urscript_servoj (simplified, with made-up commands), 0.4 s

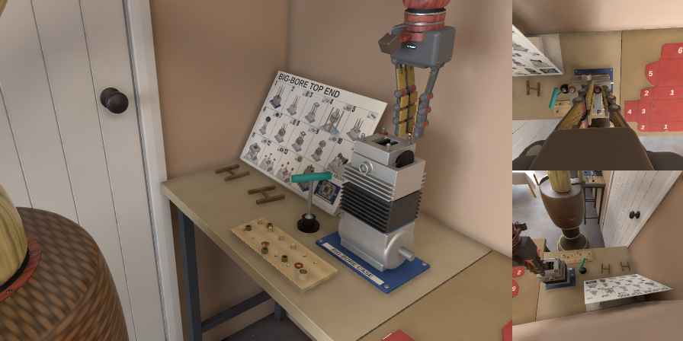R joints 23 33 18 69 1 55 -7, 706 -287 294, 9 -3 -100, -29 -96 0, 16. Torso joints 265. Base. Camera -58 -507 562, 71 54 -44, 61 -79 0
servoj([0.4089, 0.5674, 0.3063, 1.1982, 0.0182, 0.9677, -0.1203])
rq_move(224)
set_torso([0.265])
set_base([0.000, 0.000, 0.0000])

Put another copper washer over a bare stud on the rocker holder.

servoj([0.4095, 0.5682, 0.3086, 1.1998, 0.0184, 0.9631, -0.1211])
rq_move(227)
